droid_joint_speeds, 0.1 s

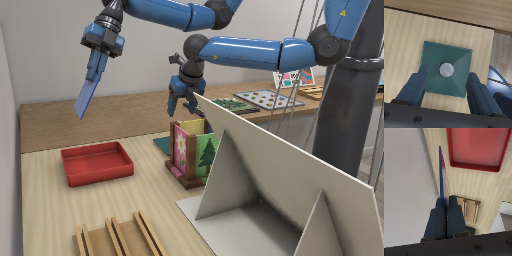R joints -11 28 76 22 -79 -97, 664 -25 262, 33 43 -84, -87 -21 -45, 7. L joints -36 5 87 19 -74 132, 410 -106 129, 7 -43 -90, -99 -16 0, 60. Torso joints 833. Base. Camera 668 826 442, -28 -89 -36, -96 29 3

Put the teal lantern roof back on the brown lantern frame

[0.00, 0.00, 0.00, 0.00, 0.00, 0.00, 1.00, -0.03, 0.05, -0.31, 0.02, 0.26, -0.06, 0.47, 0.000, 0.000, 0.000, 0.00]
